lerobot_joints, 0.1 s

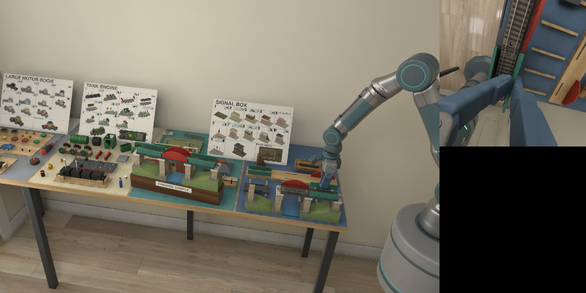R joints -37 29 122 -3 28 151, 392 269 148, 2 -2 -100, 93 -37 2, 3. Torso joints 248. Base. Camera -775 1023 1102, 83 -21 -52, -22 -98 5
{"j1.pos": -37.3, "j2.pos": 29.1, "j3.pos": 122.2, "j4.pos": -2.8, "j5.pos": 28.3, "j6.pos": 151.4, "grip.pos": 4, "t1.pos": 247.9, "forward.pos": 0.0, "left.pos": 0.0, "turn_left.pos": 0.0}

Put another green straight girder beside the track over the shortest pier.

{"j1.pos": -37.2, "j2.pos": 29.2, "j3.pos": 122.4, "j4.pos": -2.6, "j5.pos": 27.9, "j6.pos": 151.1, "grip.pos": 0, "t1.pos": 247.9, "forward.pos": 0.0, "left.pos": 0.1, "turn_left.pos": 0.0}
